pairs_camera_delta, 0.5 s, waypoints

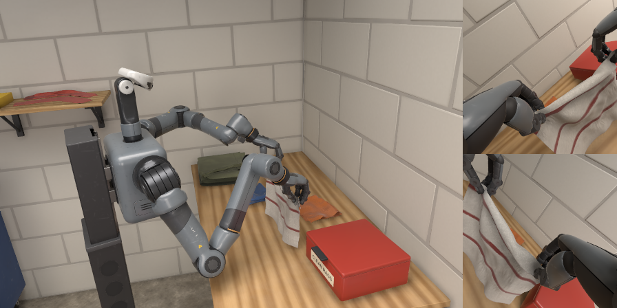R 225 158 1273, 17 86 48, 84 -39 39, 0, tips 17 42 121, 25 59 125, 6 59 125, -13 53 122. L 172 43 1475, 22 93 31, -97 20 10, 0, tips 18 -45 120, 25 -59 125, 6 -58 124, -13 -53 121. Base. Camera 844, -6 -93 -37

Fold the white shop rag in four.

R: position x=+37 y=-38 z=+35 rotation rx=+0.9 ry=-1.6 rz=-2.4 thumb thumb_x=+6 thumb_y=+31 thumb_z=-18 index index_x=-2 index_y=-23 index_z=-10 middle middle_x=+0 middle_y=-13 middle_z=-6 ring ring_x=+0 ring_y=+0 ring_z=-1 | L: position x=+31 y=-40 z=+33 rotation rx=+0.0 ry=+0.8 rz=-2.0 thumb thumb_x=+4 thumb_y=-28 thumb_z=-17 index index_x=-2 index_y=+23 index_z=-10 middle middle_x=+0 middle_y=+12 middle_z=-6 ring ring_x=+0 ring_y=+0 ring_z=+0 | base forward=+0 left=+0 turn_left=+0.0
